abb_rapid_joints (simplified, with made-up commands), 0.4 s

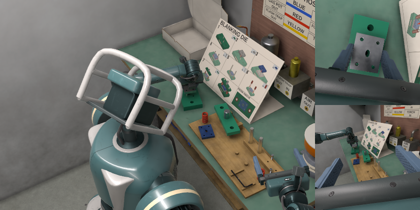R joints 24 19 18 123 -83 88 -35, 415 -166 336, 32 95 -7, 94 -31 10, 110. L joints 32 63 -31 91 -143 95 89, 464 540 71, 12 48 -87, 97 -24 0, 56. Torso joints 360. Base. Camera -130 -765 1275, 23 70 -67, 92 -39 -9
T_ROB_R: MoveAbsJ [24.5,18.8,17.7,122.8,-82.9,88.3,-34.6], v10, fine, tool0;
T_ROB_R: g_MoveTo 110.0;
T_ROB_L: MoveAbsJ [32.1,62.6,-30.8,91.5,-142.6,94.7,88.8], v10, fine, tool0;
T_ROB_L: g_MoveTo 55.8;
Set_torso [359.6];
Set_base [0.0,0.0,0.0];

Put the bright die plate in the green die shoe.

T_ROB_R: MoveAbsJ [24.4,18.8,17.7,122.9,-82.9,88.3,-34.6], v10, fine, tool0;
T_ROB_L: MoveAbsJ [31.2,62.4,-31.1,91.2,-143.0,93.6,89.4], v30, fine, tool0;
T_ROB_L: g_MoveTo 45.8;
Set_base [0.1,-0.1,0.0];
